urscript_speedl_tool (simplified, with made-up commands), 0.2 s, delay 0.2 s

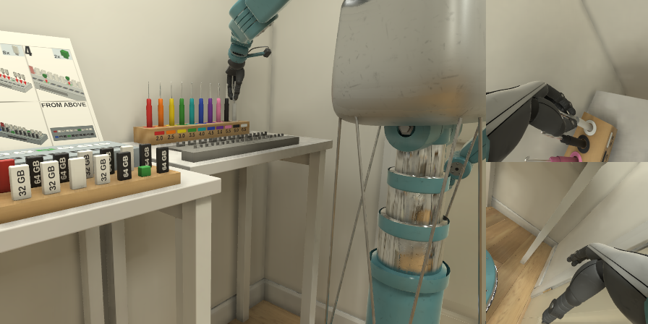R 533 392 1109, 0 100 1, -61 -1 80, 96, tips 15 -12 123, 21 106 124, 4 106 125. L -28 29 1342, -1 100 2, 36 3 -93, 4, tips 15 -37 124, 24 -56 124, 6 -57 125. Base. Camera 962, 0 19 98, 100 -2 0

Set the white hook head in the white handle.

right: speedl(in_tool([0.000, 0.000, 0.000, 0.00, 0.00, 0.00]), a=5)
right: rq_move(0)
right: set_thumb([0.000, 0.000, 0.000])
right: set_index([0.000, 0.000, 0.000])
right: set_middle([0.000, 0.000, 0.000])
left: speedl(in_tool([0.000, 0.000, 0.027, 0.00, 0.00, 0.00]), a=5)
left: rq_move(246)
left: set_thumb([-0.001, 0.032, 0.009])
left: set_index([0.005, -0.019, 0.008])
left: set_middle([0.000, -0.021, 0.009])
set_base([0.000, 0.000, 0.00])
